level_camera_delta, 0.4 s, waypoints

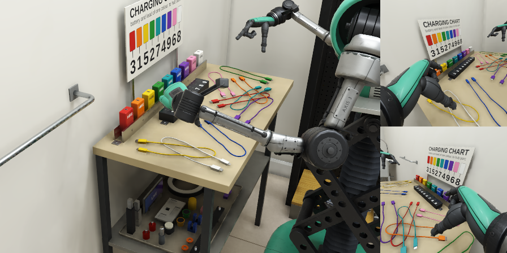R 256 580 1672, -32 78 -54, -90 -43 -9, 72, tips 15 -12 123, 15 106 124, 6 43 75, -10 40 67, -21 39 59. L 11 581 1122, 20 79 59, 53 42 -74, 72, tips 15 12 123, 15 -106 124, 6 -44 74, -10 -40 67, -21 -39 60. Base. Camera 744, 2 50 87, 100 -4 0

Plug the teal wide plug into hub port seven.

R506506494511512495479t500515501i500484501m500500500r500500500l500500500 L500500500500500500479t500485501i500516501m500500500r500500500l501500500 B500500500
